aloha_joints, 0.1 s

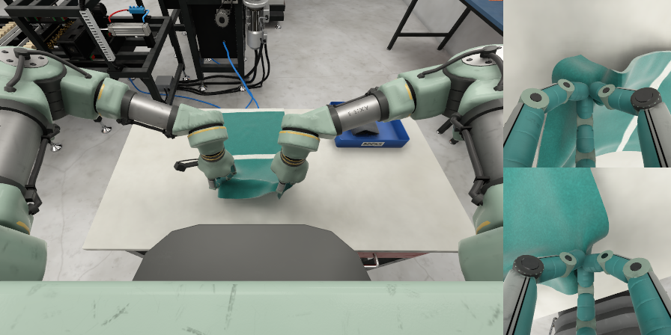R joints 90 26 -116 120 -131 81 42, 398 -96 947, 6 0 -100, -83 -55 -5, 0, tips 0 -10 144, 3 2 141, -7 2 143. L joints 89 25 -116 116 -130 79 116, 416 93 938, 7 0 -100, 73 68 5, 0, tips 0 11 144, 7 -2 143, -3 -5 142. Torso joints 485. Base. Head 0 57. Camera 97 0 1507, 54 0 -84, 0 -100 0
[1.555, 0.439, -2.027, 2.022, -2.267, 1.382, 2.020, 0.00, 0.000, 0.011, 0.144, 0.007, -0.002, 0.143, -0.003, -0.005, 0.142, 1.566, 0.454, -2.021, 2.101, -2.293, 1.416, 0.737, 0.00, 0.000, -0.010, 0.144, 0.003, 0.002, 0.141, -0.007, 0.002, 0.143, 0.485, 0.000, 0.000, 0.000, 0.000, 1.000]

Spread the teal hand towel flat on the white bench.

[1.458, 0.433, -2.056, 2.066, -2.337, 1.376, 2.098, 0.12, 0.000, -0.010, 0.131, -0.016, 0.010, 0.124, 0.017, 0.010, 0.123, 1.457, 0.442, -2.063, 2.150, -2.395, 1.412, 0.835, 0.12, 0.000, 0.009, 0.131, -0.017, -0.010, 0.124, 0.018, -0.010, 0.123, 0.485, 0.000, 0.000, 0.000, 0.000, 1.000]
